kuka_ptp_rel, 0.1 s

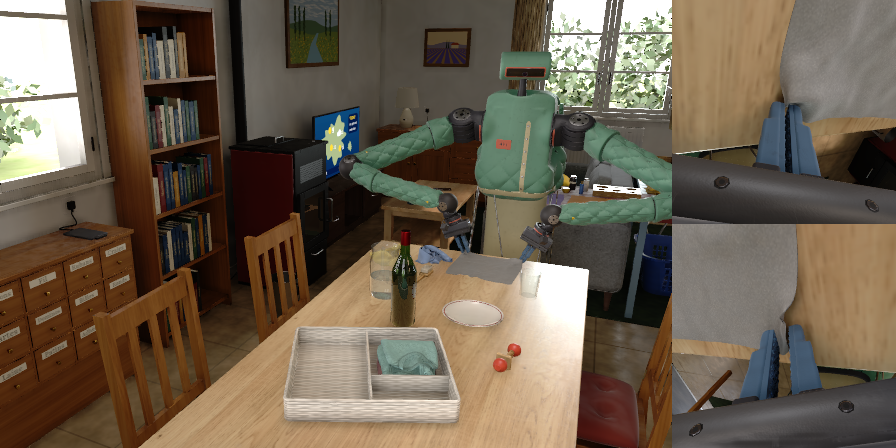R joints 55 58 -90 135 60 -58 78, 460 -115 21, 0 42 -91, -1 -91 -42, 11. L joints 57 58 -92 135 61 -57 77, 461 114 21, 0 -43 -90, -1 -90 43, 2. Torso joints 701. Base. Camera 2655 321 811, -87 -40 -30, -42 91 0

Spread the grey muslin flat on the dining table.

R: PTP_REL {A1 -0.03, A2 0.07, A3 -0.01, A4 0.05, A5 -0.03, A6 0.02, A7 -0.01}
R: GRIP(15.8)
L: PTP_REL {A1 -0.04, A2 0.03, A3 -0.01, A4 0.04, A5 -0.05, A6 0.00, A7 0.02}
L: GRIP(15.9)
